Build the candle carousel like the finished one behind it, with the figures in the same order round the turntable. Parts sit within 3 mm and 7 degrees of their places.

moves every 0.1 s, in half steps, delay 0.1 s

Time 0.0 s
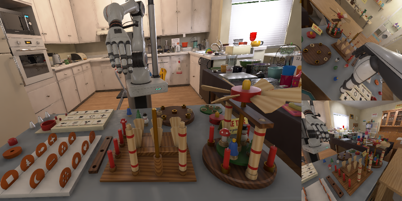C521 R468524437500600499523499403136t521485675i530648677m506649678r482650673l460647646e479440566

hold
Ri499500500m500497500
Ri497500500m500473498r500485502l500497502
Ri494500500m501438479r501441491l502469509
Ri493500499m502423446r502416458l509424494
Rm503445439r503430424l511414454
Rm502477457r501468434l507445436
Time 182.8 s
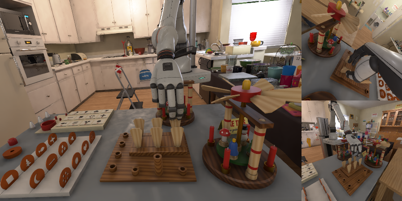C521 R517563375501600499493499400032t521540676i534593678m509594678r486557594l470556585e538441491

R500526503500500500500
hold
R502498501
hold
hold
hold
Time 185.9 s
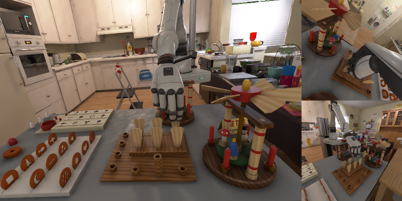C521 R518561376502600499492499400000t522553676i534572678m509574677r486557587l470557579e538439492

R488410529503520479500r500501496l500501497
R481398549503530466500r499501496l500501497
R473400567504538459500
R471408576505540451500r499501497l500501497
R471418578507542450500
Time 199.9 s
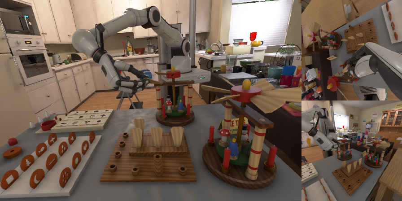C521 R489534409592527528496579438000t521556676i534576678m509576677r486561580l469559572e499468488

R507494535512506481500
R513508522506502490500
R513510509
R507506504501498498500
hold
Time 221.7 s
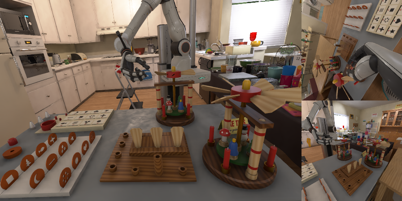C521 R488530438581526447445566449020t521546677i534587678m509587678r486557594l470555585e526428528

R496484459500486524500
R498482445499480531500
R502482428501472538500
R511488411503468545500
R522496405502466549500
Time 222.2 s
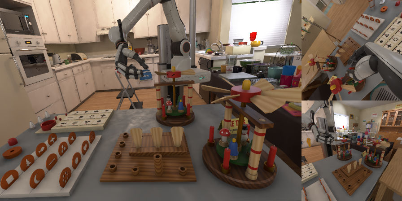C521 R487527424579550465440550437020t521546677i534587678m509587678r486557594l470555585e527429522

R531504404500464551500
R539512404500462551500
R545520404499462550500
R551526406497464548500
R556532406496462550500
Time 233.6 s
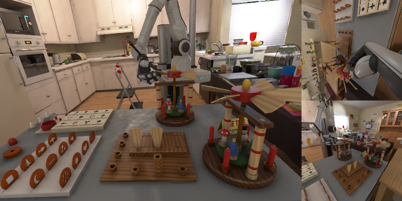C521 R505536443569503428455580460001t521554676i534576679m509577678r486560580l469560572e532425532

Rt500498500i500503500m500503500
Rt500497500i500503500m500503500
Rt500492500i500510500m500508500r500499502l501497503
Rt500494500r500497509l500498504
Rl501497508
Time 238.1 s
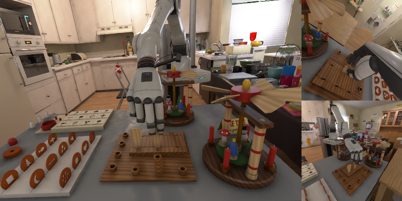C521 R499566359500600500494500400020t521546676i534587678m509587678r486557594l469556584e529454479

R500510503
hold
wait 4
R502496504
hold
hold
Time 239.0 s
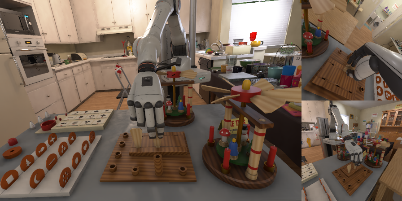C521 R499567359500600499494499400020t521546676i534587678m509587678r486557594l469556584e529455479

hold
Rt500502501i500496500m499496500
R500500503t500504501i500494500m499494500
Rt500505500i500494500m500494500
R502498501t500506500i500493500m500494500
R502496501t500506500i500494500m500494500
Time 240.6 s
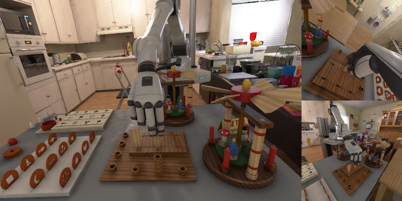C521 R499567359500600499494499400000t521555676i534575678m509576678r486557587l470558578e529455479

R500462503r499501496l500500497
R498456509503502497500r499501496l500501497
R495458517507504492500
R488456535513508482500r500501497l500501497
R481452552519512472500
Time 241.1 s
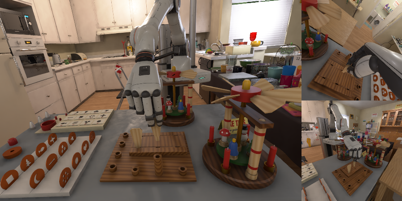C521 R499557363507600504490505401000t521555676i534575678m509576678r486558582l469559574e528451482

R473448564526518461500r500502498
R471450570534522452500
R472458566535520451500
R475464558532518454500r499502499
R482470548527516463500
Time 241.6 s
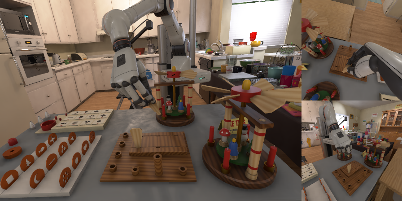C521 R494545381547585524481536409000t521555676i534575678m509576678r486560580l469559572e518455484

R486476541524514470500
R488480538521512470500
R487480542522512469500
R481474555526514461500
R482470566531518455500
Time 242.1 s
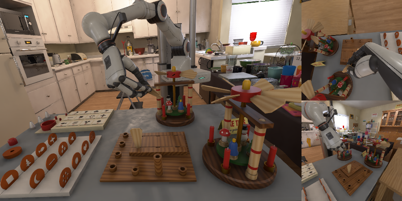C521 R491537393573561531484559421000t521555676i534575678m509576678r485561579l469559572e508463484

R481470576534520452500
R485470580531518455500
R492476576525514463500
R501488562518508473500
R511504542512504484500
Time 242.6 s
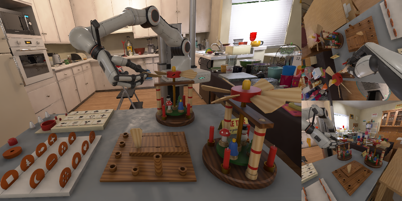C521 R489529412593524527497580440000t521555676i534575678m509576678r485561579l469559572e500465489

R517514523505500491500
R513512509
R505504504501498498500
hold
hold
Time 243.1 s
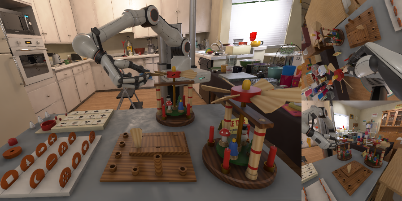C521 R491531415594519527500581442000t521555676i534575678m509576678r485561579l469559572e499464490

R510498501496496499500
R517498499493492496500
R518498497491490495500
R517500499493490496500
R516502503
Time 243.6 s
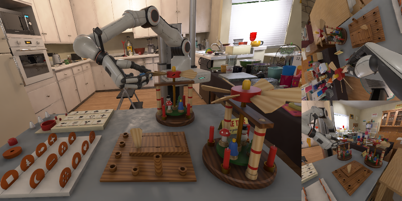C521 R494531414593518533507578438000t521555676i534575678m509576678r485561579l469559572e500466488

R516504506
R515502508
R515500508
R509498505
hold
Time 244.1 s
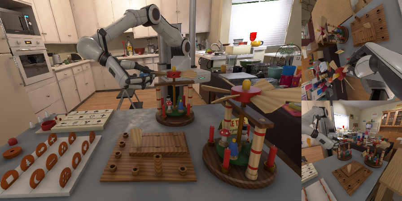C521 R497532415593518533507578437000t521555676i534575678m509576678r485561579l469559572e501463489

hold
R509498505
R516498509
R519496509499500502500
R515494508
R507496514499508502500
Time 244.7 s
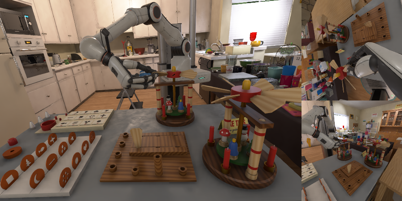C521 R500532417593518533507577437000t521555676i534575678m509576678r485561579l469559572e503460490

R498498520499516502500
R492498530500526500500
R491498537500534500500
R493500544500542500500
R498500551500548500500
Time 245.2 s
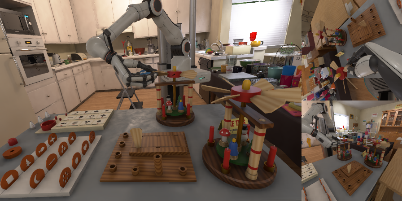C521 R499532422598518511493577437000t521555676i534575678m509576678r485561579l469559572e507447503

R502500555500548500500
R505500555500548500500
R510502552500548500500
R516504551500548497500
R520508550497546495500
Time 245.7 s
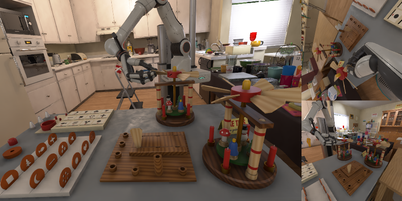C521 R500532434592516465466577446000t521555676i534575678m509576678r485561579l469559572e520431522

R521510545494544492500
R522508538494538492500
R522508530495532493500t502510497
R518506521497524495500
R514504515498516496500
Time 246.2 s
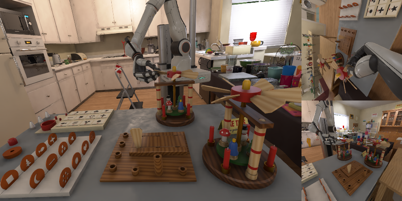C521 R504534442574508433453577457000t521555676i534575678m509575678r485561579l469559572e532425532

R508502507498506499500
hold
hold
R500498500500500500500
hold
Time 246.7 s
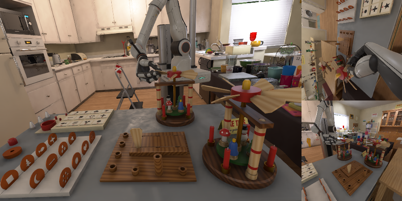C521 R505535443571506429452577458000t522555676i534575678m509575678r485561579l469559572e533425533

hold
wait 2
Rt501506498i499496499m500497499
R501500498t500502500i500499500m500499500
Rt500499500i500501500m500501500
Rt500499500i500502500m500502500
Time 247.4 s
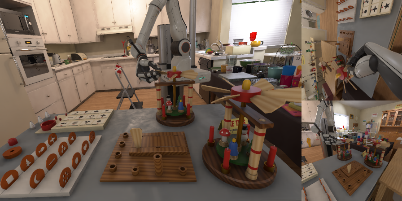C521 R505535443570506429452577458001t521554677i534576679m509576678r485561579l469559572e533425532

R503498500t500498500i500502500m500502500
Rt500498500i500503500m500503500
Rt500493500i500508500m500507500r500499502l500499502
Rt500493500i500509500m500509500r500500505l501496504
Rr500498505l500499506
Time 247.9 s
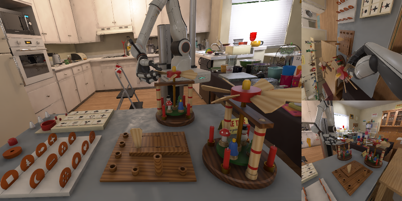C521 R505535443570506429452577458015t521548677i534584678m509584678r485560582l469558574e533425533

Rr500497509l501499504
Rl500501505
Rr500501505l501498506
R500500500r500500503
Rr500500503l501499503
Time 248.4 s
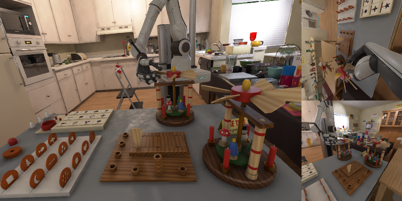C521 R505535443570506429452577458020t521546677i534587678m509587678r486559591l469555583e533425533

Rr500499502
Rl501500501
R496500505r500499501
R484498518
R471498530
R463498536
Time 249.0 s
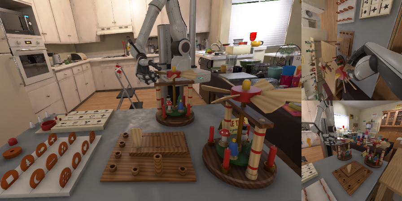C521 R502535446570506429452577459020t521546677i534587678m509587678r486557594l470555585e532425533

R457498537
R454496537499496504500
R451492529499492507500
R452488503501490511500
R458486472500488516500
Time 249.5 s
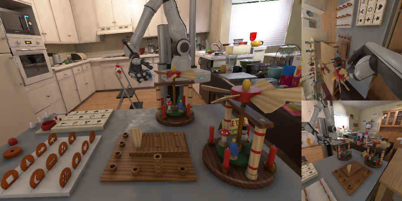C521 R490533455572509431450575457020t521546677i534587678m509587678r486557594l470555585e526427534

R467480434499482523500
R475474404499476531500
R484470382498470541500
R492468373497466548500
R498468375499466550500
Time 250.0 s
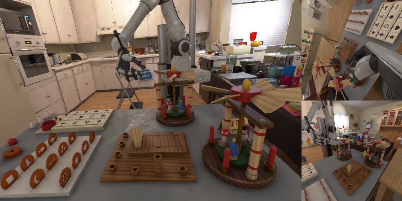C521 R482529433581530450443560444020t521546677i534587678m509587678r486557594l470555585e522430525

R502468377498464551500
R505470382496464553500
R507470386495466551500
R508470388495466551500
R507474386496464553500
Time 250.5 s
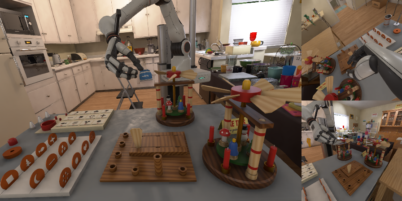C521 R482523402571567477445531422020t521546677i534587678m509587678r486557594l470555585e521435510

R508484388498464551500
R510498389496466550500
R511522390493466550500
R512548401495466549500
R510576421496466547500
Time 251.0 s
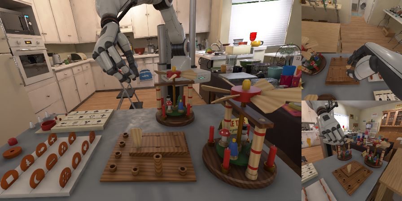C521 R482525373537593496467509406020t521546677i534587678m509587678r486557594l470555585e521447491

R510598440496468544500
R510608464494472537500
R510602482495478530500
R507584495496488520500
R504568501497494513500
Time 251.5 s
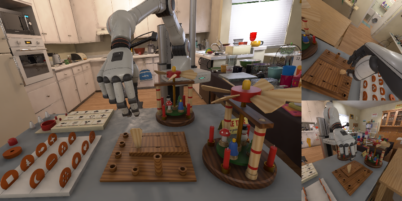C521 R482552360503600501491501400020t521546677i534587678m509587678r486557594l470555585e522456481

R500554503
R502548504
R502544504
R500530503
R502514501
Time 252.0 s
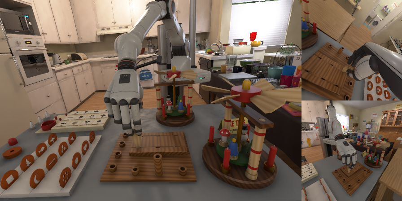C521 R482566360500600500493500400020t521546677i534587678m509587678r486557594l470555585e521459478

hold
R503496503
hold
Rt500505500i499495500m500496500
R500500503t500506500i499493500m500495500
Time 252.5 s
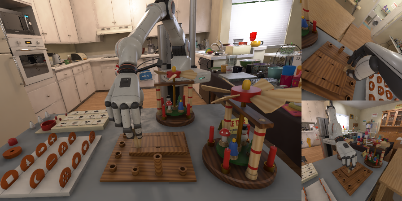C521 R482567360500600500493499400020t521546677i534587678m509587678r486557594l470555585e521459478

Rm500494500
R502498501t500505500i500493500m500494500
R502494501t500505500i500493500m500494500
Rt500505500i500493500m500494500
Rt500505500i500496499m500495500
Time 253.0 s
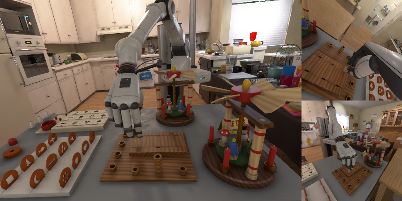C521 R482567360500600500493499400002t521554677i534576679m509578678r486557594l470555585e521459478

Rt500503499m500499499r500500499
Rt501508497i499496498m500498498r500501497l500501498
Rt501511496i499494498m499496497r500500496l501501496
Rr500500496
Rt501511497i498494498m499494498r500500496l501501496
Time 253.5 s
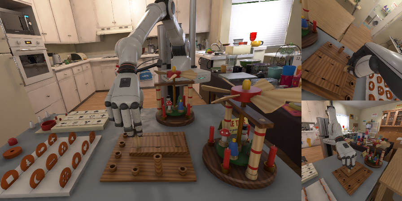C521 R482567360500600500493500400000t521555677i534574679m509577678r486557591l470556582e521459478

Ri498494498r500500496l501501496
Rr500501496
R502492501r500501496l500501497
R502476501r500501496l500501497
R502460504
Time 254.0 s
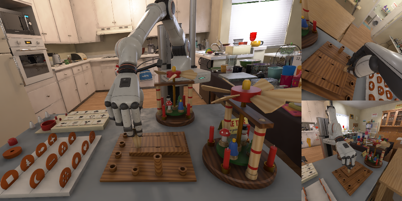C521 R482566360500600500493500400000t521555677i534574679m508576678r486558585l470558576e521459479

R501456511503500497500r500501496l500501497
R501458523508504488500
R501456538516510479500
R501452554524514470500r499502499l500501499
R500450564530518460500
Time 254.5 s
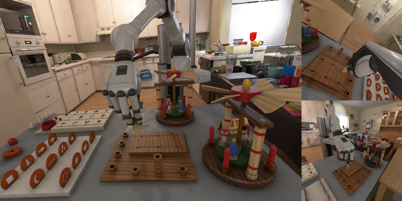C521 R483555366511599507488508401000t521555677i534574679m508576678r486559580l469559573e520455482

R497454567535520454500
R497460561535520454500
R499466555533518457500
R500472545529514464500
R501478538525512469500
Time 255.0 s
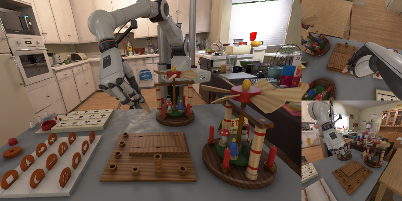C521 R484544383550582527481541411000t521555677i534574679m508576678r486560580l469560572e511463481

R501480538524512470500
R502480547526514467500
R502474558530516460500
R504470568532518454500
R506470575535518454500
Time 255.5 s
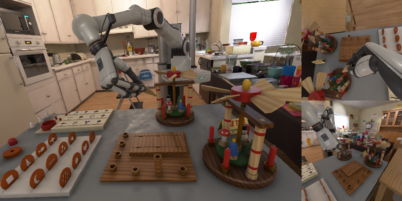C521 R486536396577554534487566426000t521555677i534574679m508576678r486560580l469560572e502471482

R512472574531516458500
R516480567525512466500
R518488556518508476500
R518504534511502488500
R517510517504500495500
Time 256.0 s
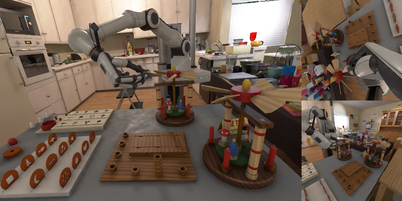C521 R490530412593521531500582443000t521555677i534574679m508576678r486560580l469560572e499467488

R510510506
hold
R502498501500498500500
hold
R503498503
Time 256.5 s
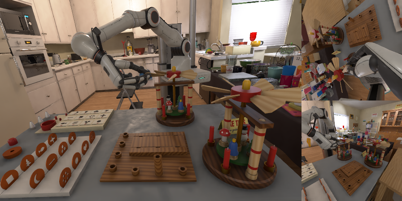C521 R492531414593519531502583444000t521555677i534574679m508576678r486560580l469560572e499467488

hold
R509498502501498498500
R514496502501496498500
R517498505501496498500
R516498506
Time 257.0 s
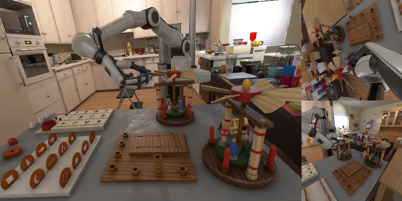C521 R494531414592518534504584445000t521555677i534574679m508576678r486560580l469560572e500467487

R513502506
R513502506
R515502508
R513500506
hold
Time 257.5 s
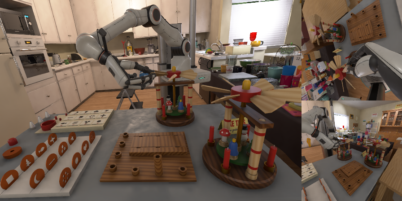C521 R497532415592518534504584445000t521555677i534574679m508576678r486560580l469560572e502464488

R503498503
hold
hold
R508498507
R515500508
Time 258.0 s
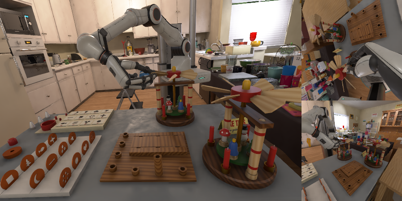C521 R498532415592518534504584445000t521555677i534574679m508576678r486560580l469560572e502463488

R519496509500500503500
R516494509
R507494514499506502500
R497500519500516500500
R491502529500528500500
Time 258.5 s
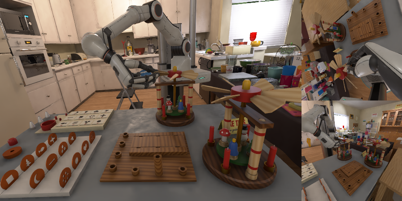C521 R500532418594518529500584445000t521555677i534574679m508576678r486560580l469560572e505457492

R490506539500536497500
R493506542501536496500
R493506539501534493500
R495506527501526493500
R497504519501516496500
